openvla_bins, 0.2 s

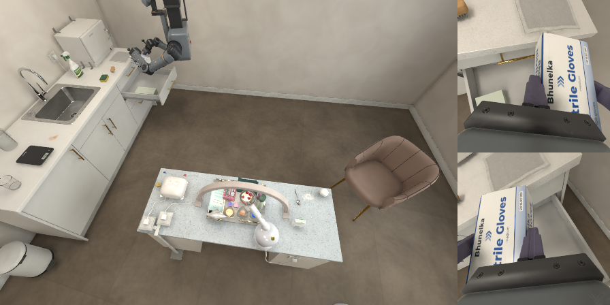R -986 -1135 2371, -64 29 71, 39 -67 62, 0. L -1055 -1034 2300, -48 6 87, 58 -73 37, 0. Base. Camera 2246, 0 -58 -82

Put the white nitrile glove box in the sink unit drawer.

134 151 145 127 115 110 1 144 155 143 128 115 110 0 128 128 128
